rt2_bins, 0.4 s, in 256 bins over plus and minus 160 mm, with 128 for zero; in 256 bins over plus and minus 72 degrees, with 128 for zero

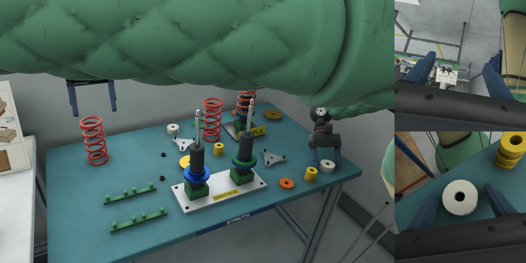R 527 -158 19, -69 18 -71, 26 97 0, 78. L 542 643 387, -71 0 -70, 0 -100 0, 80. Camera -136 605 744, 79 -27 -55, -31 -95 2

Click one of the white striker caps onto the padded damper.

0 128 128 128 127 128 128 185 128 128 128 128 128 128 70
